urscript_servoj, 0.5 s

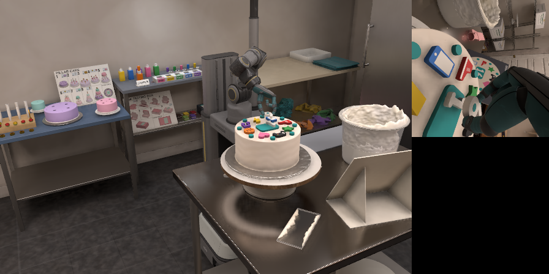R joints -11 32 -63 72 75 80 -126, 566 -158 319, 49 -23 -84, 43 90 0, 16, tips 13 20 104, 12 59 105, 5 38 54. Torso joints 592. Base. Camera 1787 -978 895, -83 37 -42, 43 90 -4
servoj([-0.1956, 0.5580, -1.0916, 1.2643, 1.3025, 1.3991, -2.2025])
rq_move(205)
set_thumb([0.013, 0.020, 0.104])
set_index([0.012, 0.059, 0.105])
set_middle([0.005, 0.038, 0.054])
set_torso([0.592])
set_base([0.000, 0.000, 0.0000])

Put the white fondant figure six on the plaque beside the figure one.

servoj([-0.0645, 0.6475, -1.0177, 1.2343, 1.3689, 1.3985, -2.2851])
rq_move(252)
set_thumb([0.013, 0.026, 0.103])
set_index([0.013, 0.053, 0.104])
set_base([0.000, 0.000, -0.0001])
